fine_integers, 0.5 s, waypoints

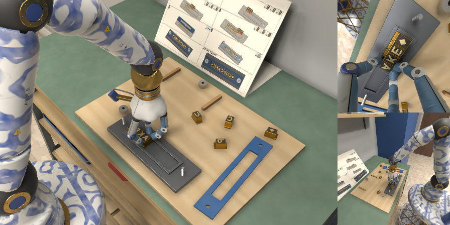R 408 69 51, -2 1 -100, 99 14 -2, 17, tips 0 -34 147, 6 4 146, -8 4 146. Base. Camera 104 -476 778, 39 58 -72, 82 -58 -2
40756,6901,5091,-20434,-23537,55,1704,0,-3404,14658,570,408,14634,-757,387,14649,0,0,0

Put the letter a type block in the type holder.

40723,6999,4958,-20447,-23526,44,4008,0,-5337,14555,1316,810,14632,-1410,739,14650,-5,3,3
